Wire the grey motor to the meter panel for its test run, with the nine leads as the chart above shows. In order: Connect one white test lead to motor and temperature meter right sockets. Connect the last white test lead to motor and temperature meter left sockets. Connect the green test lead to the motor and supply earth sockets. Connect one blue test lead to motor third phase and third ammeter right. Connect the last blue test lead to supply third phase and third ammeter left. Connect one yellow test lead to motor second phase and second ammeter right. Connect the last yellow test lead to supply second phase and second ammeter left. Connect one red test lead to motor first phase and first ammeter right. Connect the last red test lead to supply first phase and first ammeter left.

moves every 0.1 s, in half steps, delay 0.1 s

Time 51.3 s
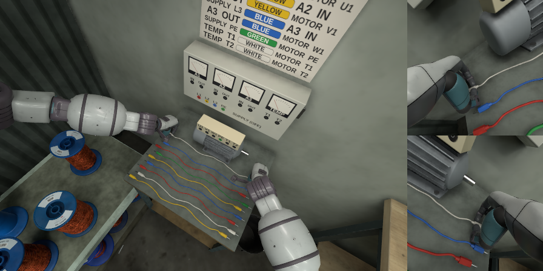C558 R570723326500600500552500586000t524543633i527571635m508554591e583655192 L470722386500600501449501414000t524456633i527429635m509446590e353619338

R500500500t501505498i501496498m500500496 Lm500500496
R500498500m500500496 L500498500m500500496
R500492500m500500496 L500490500m500500496
R501484502m500500496 L500482500
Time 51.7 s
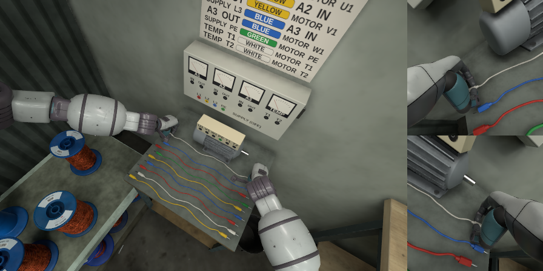C558 R570723326500600500552500586000t524544632i528570634m508554586e583655192 L470721386500600501449501414000t524455633i527429635m509446585e353619338

R498474504m500500496 L503474498m500500496
R495470503e508484507 L505472497
R494474501m500501497 L506476499
R497482502 L504484500t501495498m500499498
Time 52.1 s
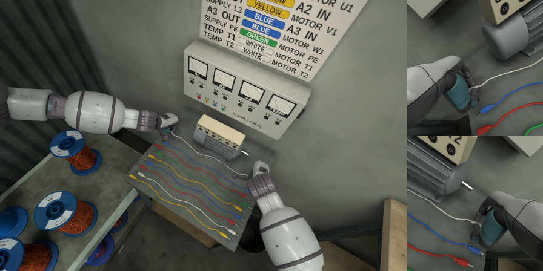C558 R569717327501600500552500586000t524544632i528570634m509555581e584653192 L470716386500600501449501414000t524455633i527429635m509446580e352617338

L503492498
hold
hold
hold
R496492498497496499500 L503496494501504497500
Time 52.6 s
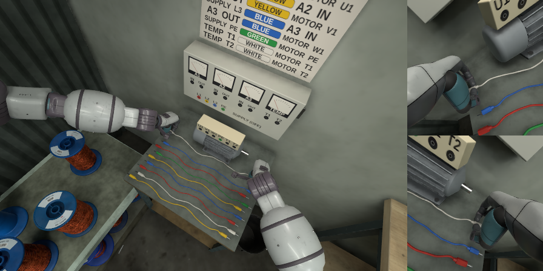C558 R569716327501600500552500586000t524544632i528570634m509556579e585652193 L471715386500600501449501414000t524455633i527429635m509445579e352616339

R490484494497492499500 L506490487501508497500
R485470490496484498500 L512482477501514495500e487488498
R479460484494478497500 L516474468504520491500e482486497
R473444481493472495500 L522466458505526488500
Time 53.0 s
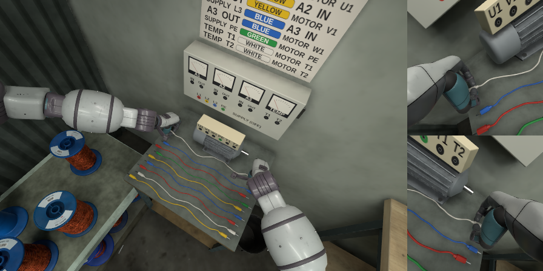C558 R567712326502600498546501589000t524544632i528570634m509556579e586650192 L473712383503600502444503417000t524455633i527429635m509445579e351615338

R469436478490466494500 L527462450505532485500
R466432476490464494500 L530458448504534484500
R466432476488464495500 L530458448504534484500
R466432476488464495500e519454505 L529458446505534485500e484482496
